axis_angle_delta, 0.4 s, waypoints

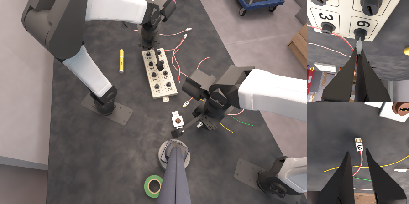R 136 -42 43, 24 -11 -96, 41 91 0, 24. L 351 264 55, 46 35 -82, -60 80 0, 6. Camera -105 25 593, 40 19 -90, 43 -90 0

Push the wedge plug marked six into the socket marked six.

right rotation: 0.86 -0.10 0.51 0.1
left position: 0.0 0.0 -0.6; rotation: -0.08 -0.78 0.62 0.7; gripper: 0.0
